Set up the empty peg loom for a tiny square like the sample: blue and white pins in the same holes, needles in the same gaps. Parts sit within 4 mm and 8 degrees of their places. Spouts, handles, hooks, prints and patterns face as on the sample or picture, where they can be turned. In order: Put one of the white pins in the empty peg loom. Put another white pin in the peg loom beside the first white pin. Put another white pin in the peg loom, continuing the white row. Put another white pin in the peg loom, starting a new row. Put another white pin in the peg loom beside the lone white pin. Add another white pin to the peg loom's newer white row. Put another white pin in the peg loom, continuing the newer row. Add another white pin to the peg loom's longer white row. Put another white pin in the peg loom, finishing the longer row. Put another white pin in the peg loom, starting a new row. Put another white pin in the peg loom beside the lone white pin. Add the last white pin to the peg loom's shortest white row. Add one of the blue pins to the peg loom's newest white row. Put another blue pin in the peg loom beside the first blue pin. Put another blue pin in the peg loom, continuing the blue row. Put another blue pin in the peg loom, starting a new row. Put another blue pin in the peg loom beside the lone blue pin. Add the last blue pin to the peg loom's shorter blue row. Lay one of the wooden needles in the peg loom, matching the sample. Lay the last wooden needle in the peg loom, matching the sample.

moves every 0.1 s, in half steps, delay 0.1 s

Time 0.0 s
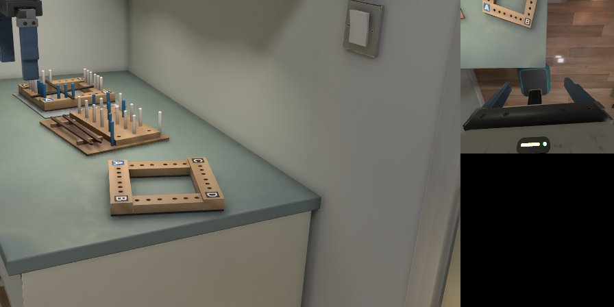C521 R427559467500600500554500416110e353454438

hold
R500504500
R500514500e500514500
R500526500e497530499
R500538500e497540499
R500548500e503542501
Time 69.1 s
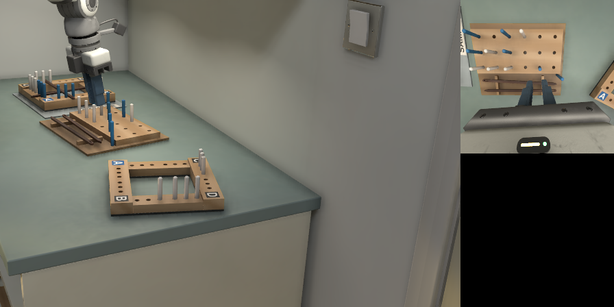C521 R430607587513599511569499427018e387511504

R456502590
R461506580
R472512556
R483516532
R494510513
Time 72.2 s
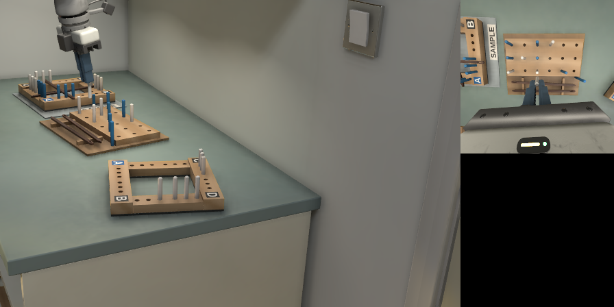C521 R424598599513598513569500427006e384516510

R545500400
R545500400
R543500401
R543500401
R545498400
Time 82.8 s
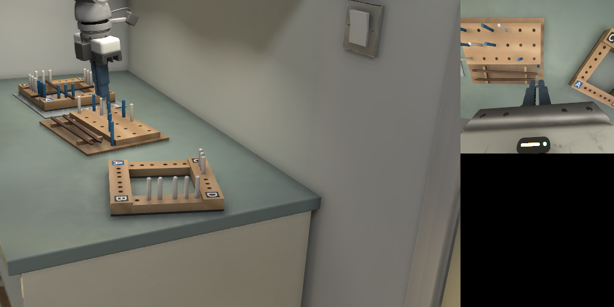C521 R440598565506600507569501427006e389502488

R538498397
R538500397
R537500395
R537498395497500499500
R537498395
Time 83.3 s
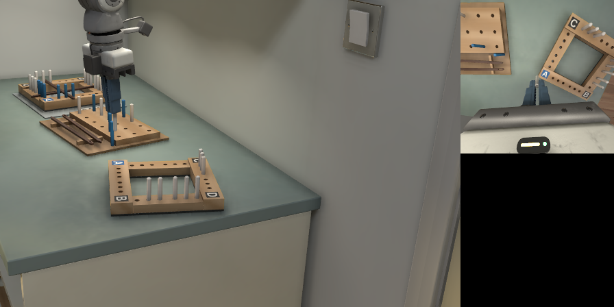C521 R450598537506600507569501427006e389496473

R538500397
R538500397
R538500397
R536502398
R532518413
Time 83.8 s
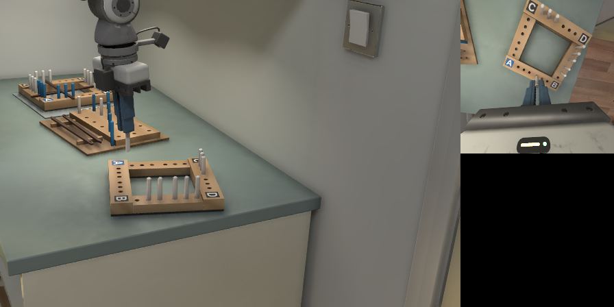C521 R460598511506600507569500427006e389494464

R524542437
R513560465
R506562487
R501550497
R500526500
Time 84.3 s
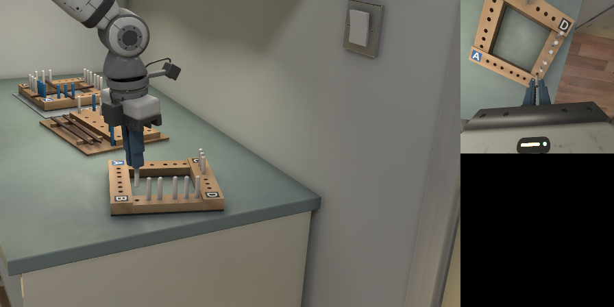C521 R465610497507600506569500427006e396496462

R500508500
R498502501
hold
hold
hold
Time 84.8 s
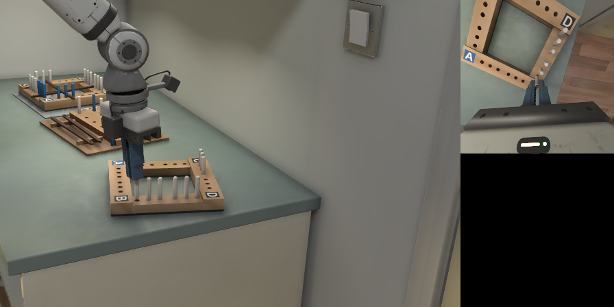C521 R465613497507600506569500427006e396496462

R500502500
R499508498
R499514498
R499514498
R499510498
hold
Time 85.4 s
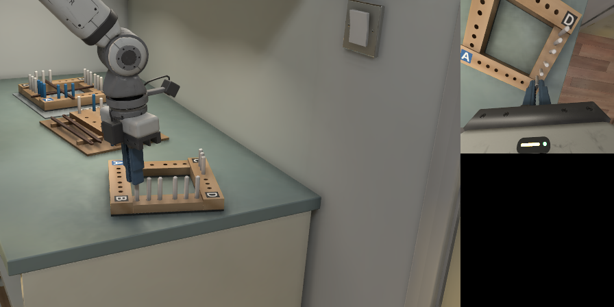C521 R465615496507600506569500427006e398497463

hold
hold
R500508500
R500514500
R499518498
R499520498
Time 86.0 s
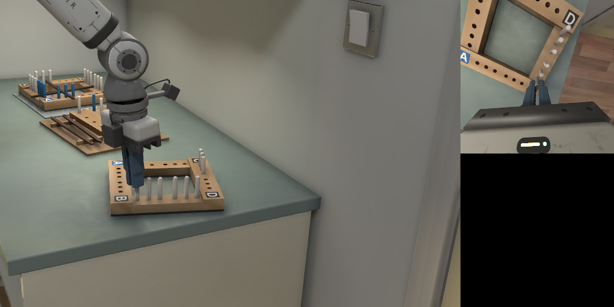C521 R465617496507600506569500427006e398497463

R499518498
hold
R500508500
R500504500499500503512
R499502498
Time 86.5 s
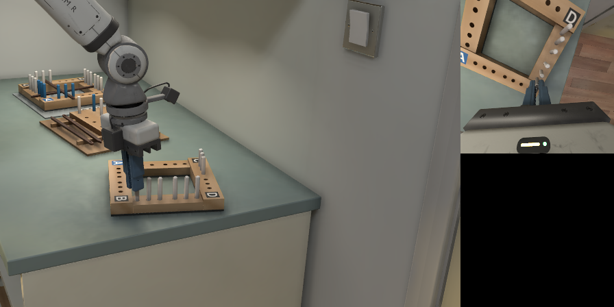C521 R465618496507600506569500427006e399497464

hold
hold
R500500500
hold
R500494500
R500472500
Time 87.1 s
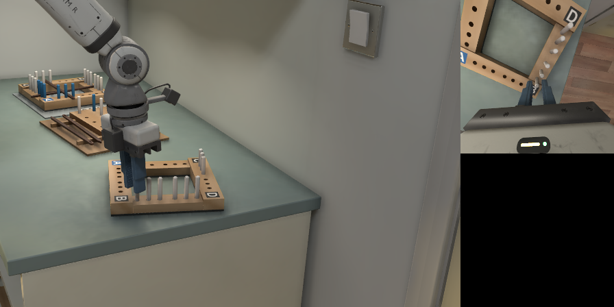C521 R465618496506600506569500427018e400498464

R498448504
R495446525501500497500
R494460549501498497500
R491478578502498499500
R486490597503498498500
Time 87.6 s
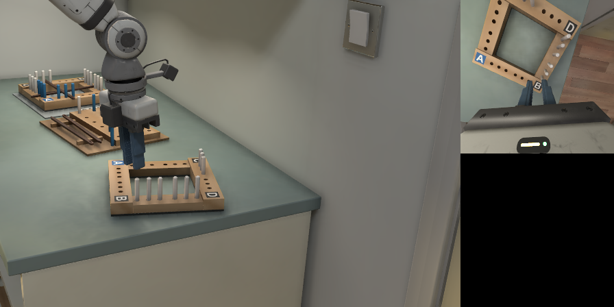C521 R464607504507599507569500428018e394495464

R484498608505498497500
R484500608505498497500
R486500607505498497500
R485500605504498495500
R483500606504498495500
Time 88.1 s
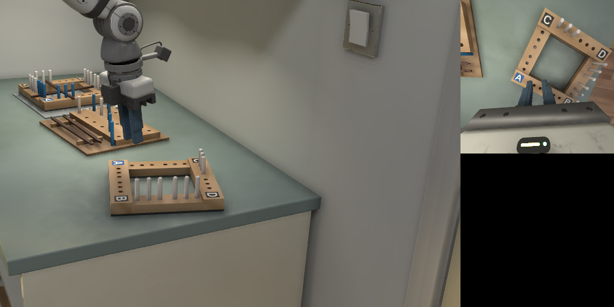C521 R460607533510599510570500429018e395499477

R484500608505498497500
R486500607505498497500
R485500605503498498500
R482500605503496498500
R485500605505496497500
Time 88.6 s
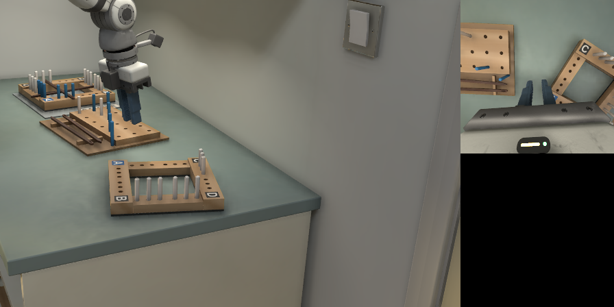C521 R455607562513598513572500430018e396507492

R485498605505498497500
R485498605505498497500
R485500605505498497500
R484502604505498497500
R485504598504498495500
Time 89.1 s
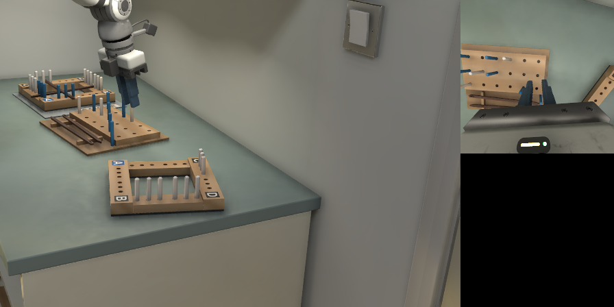C521 R451607588515597516573500432018e397516505

R487506587
R491510560503498498500
R496514534
R499508513
R498504504
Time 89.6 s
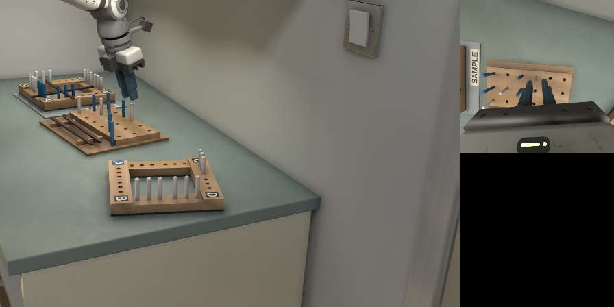C521 R448609608517597519574500433018e397528517

hold
R500500500
hold
hold
R499520498
R496538498
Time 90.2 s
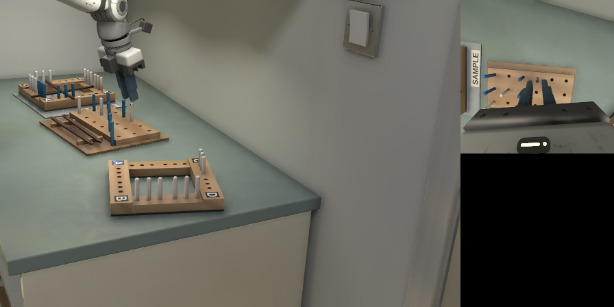C521 R448610608517597519574500433018e397529517

R497538499
R500522500
R499510498
hold
hold
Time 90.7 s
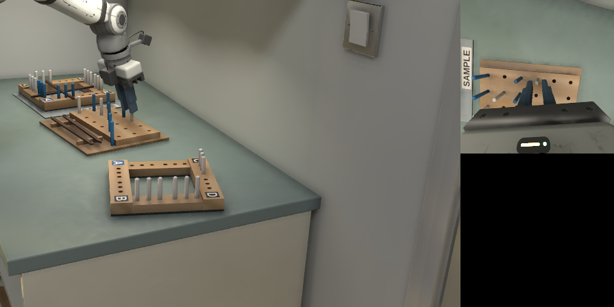C521 R447617608517597519574500433018e397530518

R500500500500500500482
hold
hold
hold
R500494500
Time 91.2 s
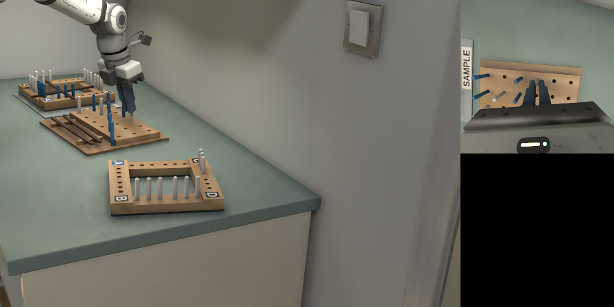C521 R447617608517597519574500433006e397530519

R500478500
R501456497
R503430491
R510414482
R524428456500502500500
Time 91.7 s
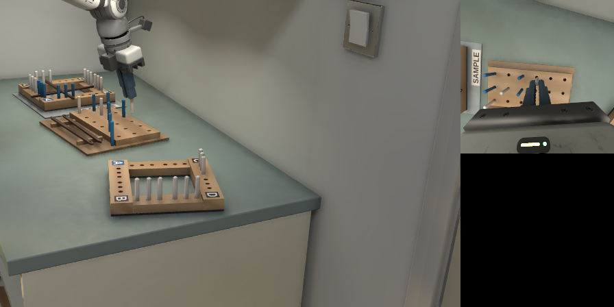C521 R448606607517597519574500433006e397527516

R538454430500504500500
R547478415500504500500
R550492408
R551500405500504500500
R551500403
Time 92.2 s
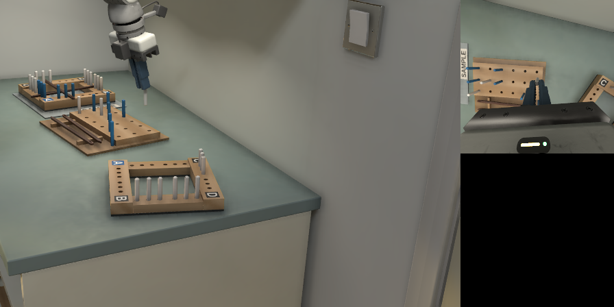C521 R459597586518596519573500431006e398515503

R552498404498504501500
R552498404
R551500405499504498500
R551500405499504498500
R549502406
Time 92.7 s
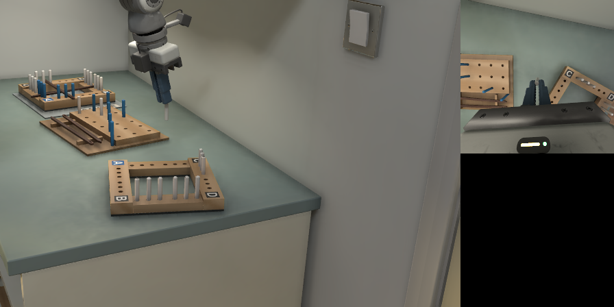C521 R474597560519596519570500429006e402508489

R548508412500504500500
R538530433
R524552456
R511562481
R503558493
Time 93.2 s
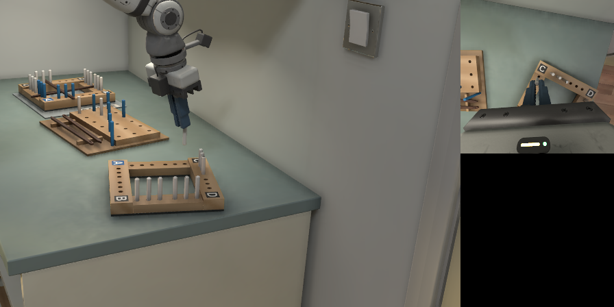C521 R484607542519596518569500427006e408507481

R500536500
R500516500
R498504501
hold
hold
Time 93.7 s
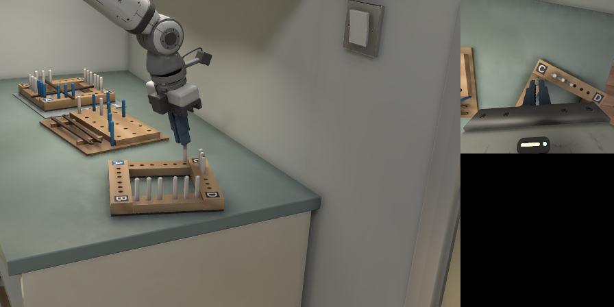C521 R484612542519596518569500427006e409509483

hold
R499504498
R499510498
R499514498
R500514500
R500510500
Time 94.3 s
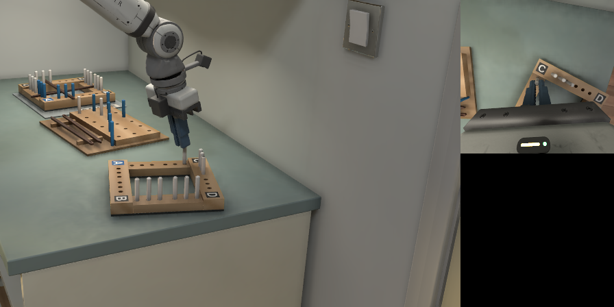C521 R484614542519596518569500427006e410509483

hold
hold
hold
R497508499
R497514499
R500518500498500501500
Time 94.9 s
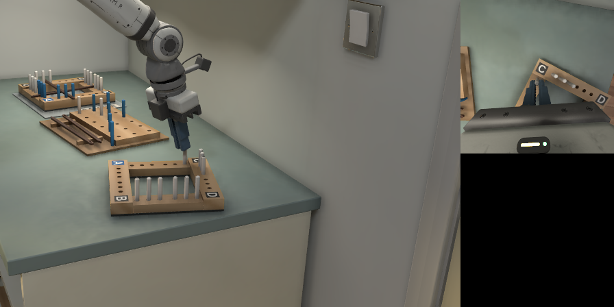C521 R484616542520596518569500427006e410510484

R500520500
R500516500
R499514498
R499508498
R499504498499500503512
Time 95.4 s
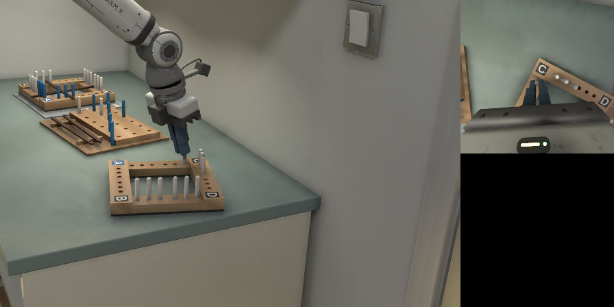C521 R484618542520596518569500427006e411511484

R499502498
hold
R501498502
R501494502
R500470500
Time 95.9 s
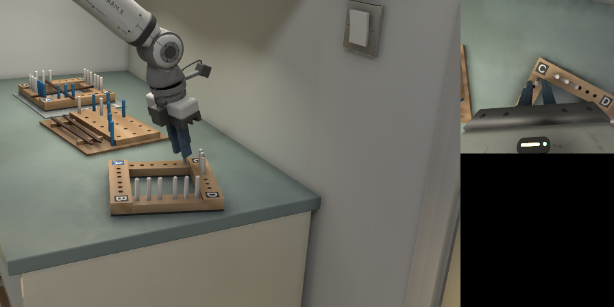C521 R484618542519597518568500427018e411511484

R495446503
R481444522
R466460546500498500500
R450478570
R438492585500496500500
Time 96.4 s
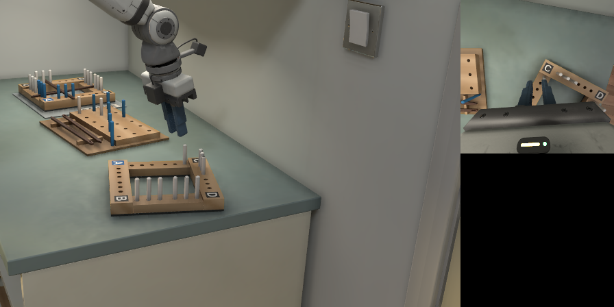C521 R480608547519596518569500428018e406508484

R434498590
R433500591500496500500
R434500590500496500500
R433500591500496500500
R433500591500496500500
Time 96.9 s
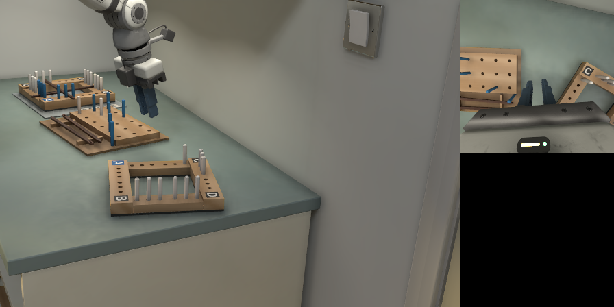C521 R460606573518597518571500430018e398511497

R433500588500496500500
R433500588501496502500
R434500590501496502500
R434500590502496499500
R433502588502496499500
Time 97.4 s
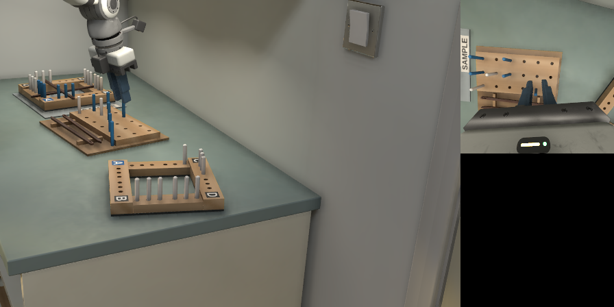C521 R442607598517597519574500433018e392519510

R437502583500496500500
R445506576501496502500
R461512554
R477514531
R490510514
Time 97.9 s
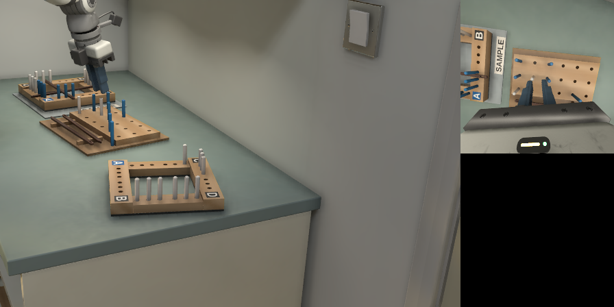C521 R428608616517597519576500435018e388527520

hold
hold
hold
hold
R500522500
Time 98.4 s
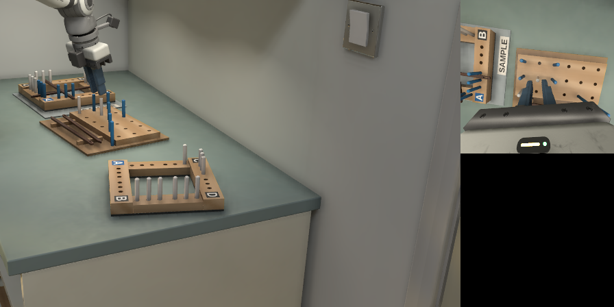C521 R427610618517597520576500435018e387529522

R500540500
R500538500
R501522497
R499510498
R500504500
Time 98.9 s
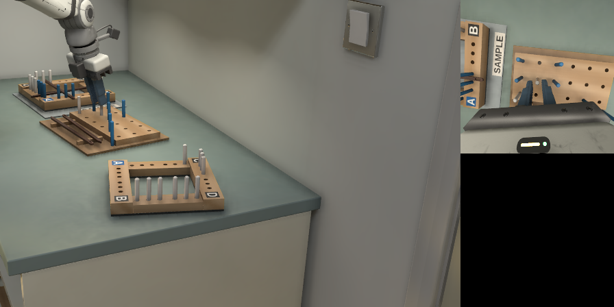C521 R427617617517597520576500435018e388531523

hold
R500498500500498500482
hold
hold
hold
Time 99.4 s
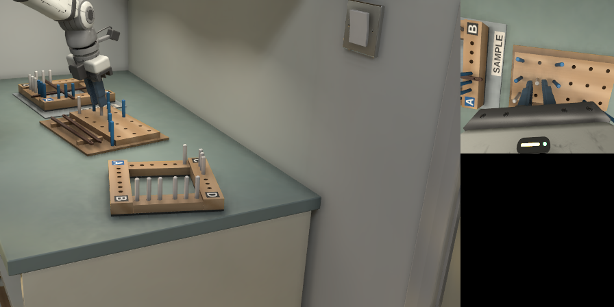C521 R427617618516597520576500435018e388531523

hold
hold
hold
hold
R500496500
R500476500
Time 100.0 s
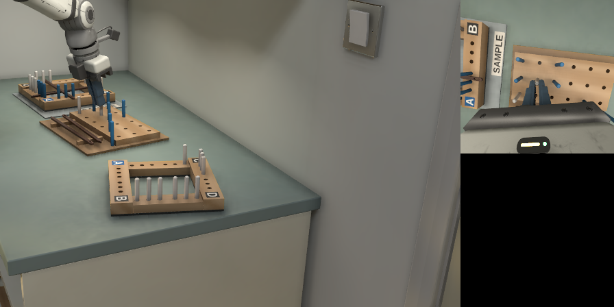C521 R427617618516597520576500435006e388531523

R501452497
R505428490
R513416480500502500500
R532430453
R549456428499504498500
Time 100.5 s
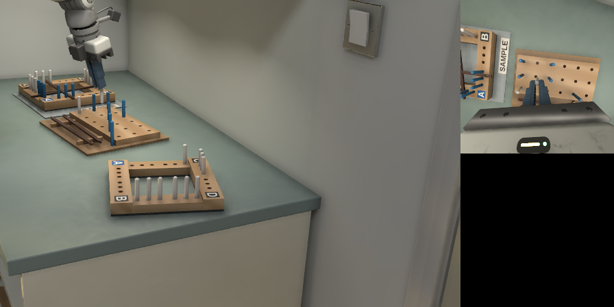C521 R428603615517597520576500435006e387525519

R558480413
R560494409500504500500
R562500405498504501500
R562500405498504501500
R563500407500504500500
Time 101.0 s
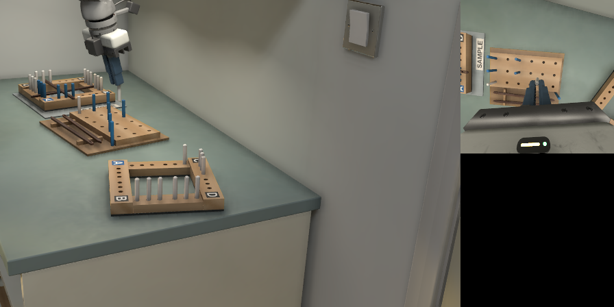C521 R443597593517597519574500433006e392513504

R563498407499504498500
R562498405499504498500
R561500406500504500500
R562500405498504501500
R563500407498504501500
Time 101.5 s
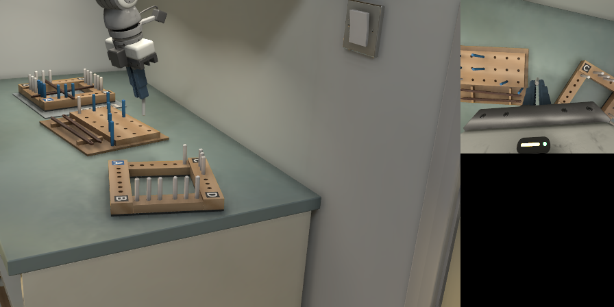C521 R461597567518596519571500430006e396505489

R562500408500504500500
R557508411499504498500
R545528430499504498500
R533550455
R516562477
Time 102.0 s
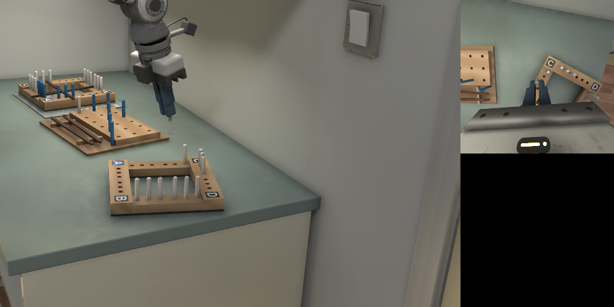C521 R477600544519596518569500428006e402503480

R505560492
R498540501
R499516503
R500504500
hold
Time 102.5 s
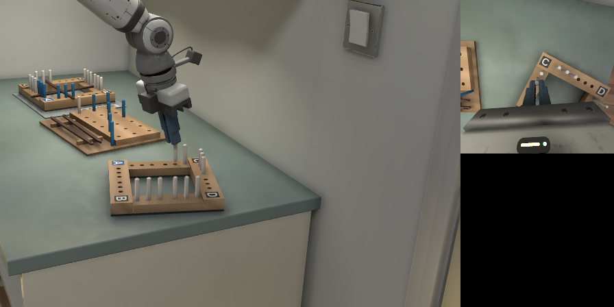C521 R479612541519597518569500427006e406507482

hold
hold
R498504501
R500510500
R500516500
R500516500
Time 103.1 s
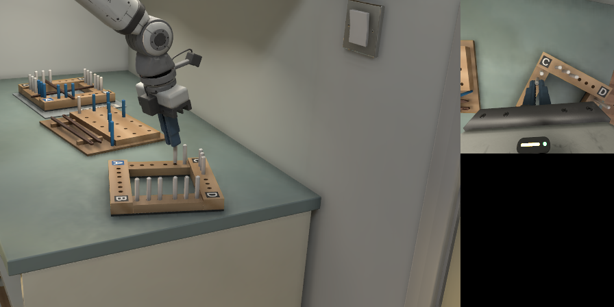C521 R479613541519597518569500427006e407507482

hold
hold
hold
R501510502
R501516502
R501520502
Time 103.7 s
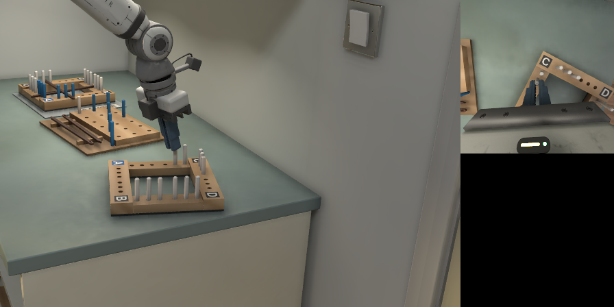C521 R479616541519597518569500427006e408508483

R500520500
R500518500
R501516502
R501512502
R501506502498500501512
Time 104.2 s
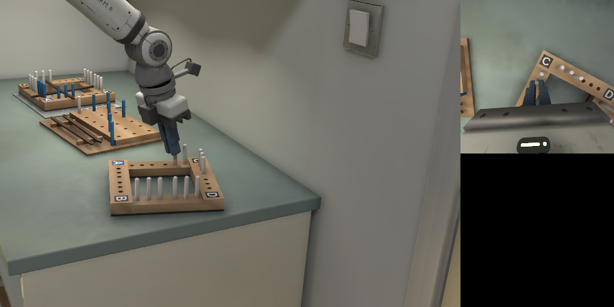C521 R479618541520596518569500427006e408508483

R501504502
hold
hold
R500494500
R500470500
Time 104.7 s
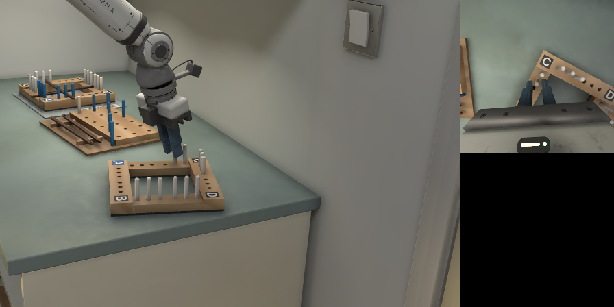C521 R479618541519597517569500427018e408509484

R497448502
R482446516
R466458539
R450476563
R436490577
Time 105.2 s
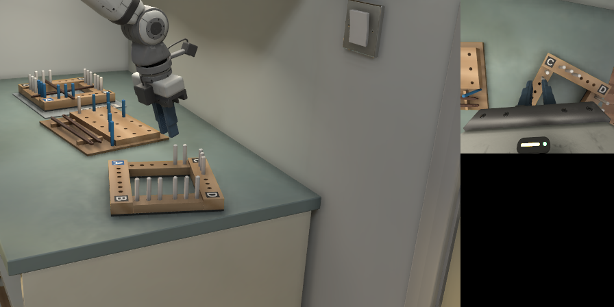C521 R475608545519597518569500427018e403505482

R430498583
R430500583
R430500583
R430502583
R430500583
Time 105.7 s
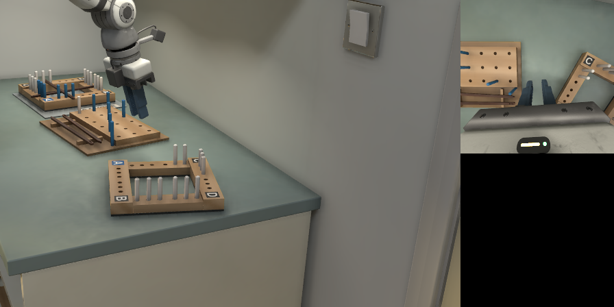C521 R457606567519597517569499427018e396507492

R430500583
R430500583
R430500583
R430500583503502501500
R432500582
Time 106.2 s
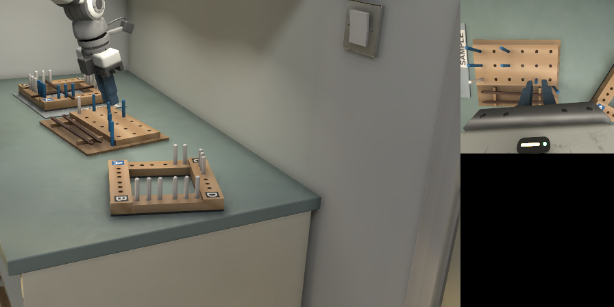C521 R435607592519597517568499427018e388513506

R432500582
R431500581
R435502576
R442506569
R460512549
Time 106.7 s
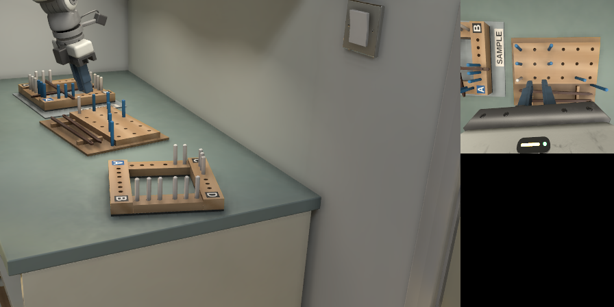C521 R417607614519597518568500427018e381524520

R476516530
R490510511
R497504502
hold
hold
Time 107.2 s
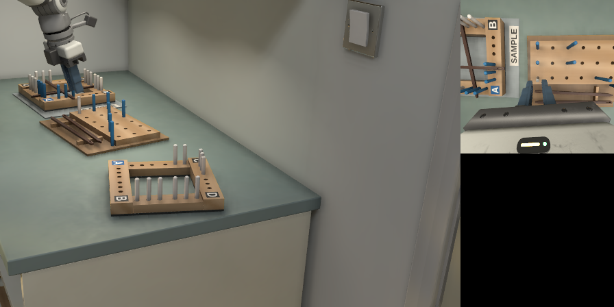C521 R412610619519596518568500427018e379527523

R500522500
R502540499
R502540499
R499524498
hold
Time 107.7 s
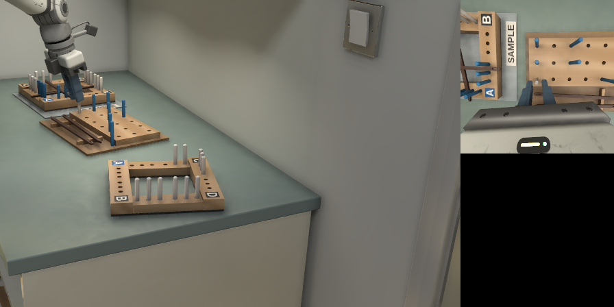C521 R412617619519597518568500427018e380529524

R500502500
hold
R500500500500500500482
hold
hold
